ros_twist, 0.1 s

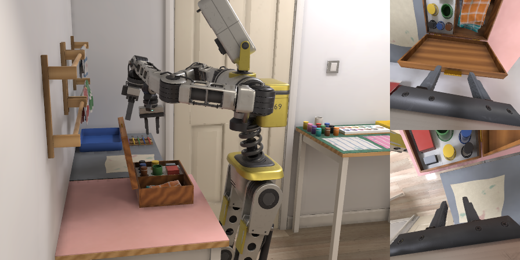R 332 -403 197, -5 0 -100, 100 0 -5, 37. L 458 -155 336, 22 -3 -98, 12 99 0, 64. Base. Camera 572 1535 716, -22 -94 -25, -98 22 2

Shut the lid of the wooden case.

right_twist: {linear: {x: 0.000, y: 0.000, z: 0.000}, angular: {x: 0.00, y: 0.00, z: 0.00}}
right_gripper: {position: 0.037}
left_twist: {linear: {x: 0.044, y: -0.012, z: -0.004}, angular: {x: -0.02, y: -0.01, z: 0.20}}
left_gripper: {position: 0.064}
cmd_vel: {linear: {x: 0.000, y: 0.000}, angular: {z: 0.00}}
